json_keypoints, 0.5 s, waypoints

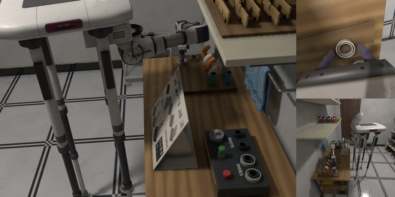R 616 397 48, 0 0 -100, 21 98 0, 76. Base. Camera 47 -1393 1091, 15 80 -58, 97 -23 -7
{"arm": {"points": [615.8, 396.7, 167.5, 605.8, 349.5, 47.6, 625.7, 443.7, 47.5]}, "base": [0.0, 0.0, 0.000]}

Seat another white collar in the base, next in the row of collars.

{"arm": {"points": [615.9, 396.4, 158.5, 609.1, 363.5, 38.5, 622.9, 429.2, 38.5]}}
